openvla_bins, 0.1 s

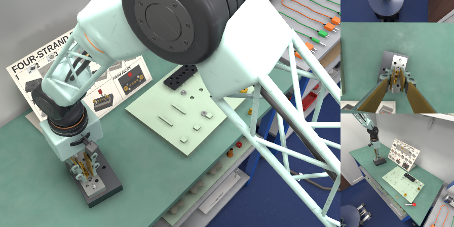R -236 163 1078, 0 61 79, -78 49 -38, 18. Camera 1041, 0 -61 -79

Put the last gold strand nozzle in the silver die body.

128 123 122 128 128 128 34
